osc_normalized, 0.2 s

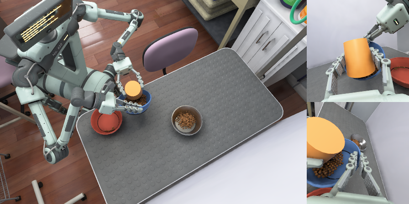R 578 -150 1008, 81 32 -49, 52 -77 37, 5. L 522 -71 1002, 70 -71 5, -71 -70 -7, 72. Camera 734 -392 1779, -13 35 -93, 93 37 1

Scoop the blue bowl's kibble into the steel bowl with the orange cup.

[0.001, 0.000, -0.004, 0.005, 0.009, 0.000, 0.99, 0.030, -0.047, -0.059, -0.010, -0.009, 0.000, -0.08]
